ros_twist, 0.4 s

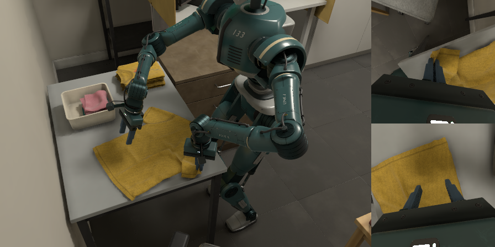R 562 31 74, 33 2 -94, 12 -99 2, 59. L 346 255 38, 0 -1 -100, 82 -57 0, 3. Base. Camera 694 967 988, -28 -68 -68, -92 38 0

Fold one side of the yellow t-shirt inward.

right_twist: {linear: {x: 0.132, y: -0.054, z: -0.013}, angular: {x: 0.02, y: -0.12, z: 0.15}}
right_gripper: {position: 0.048}
left_twist: {linear: {x: 0.000, y: 0.000, z: 0.000}, angular: {x: 0.00, y: 0.00, z: 0.00}}
left_gripper: {position: 0.003}
cmd_vel: {linear: {x: 0.000, y: 0.000}, angular: {z: 0.000}}
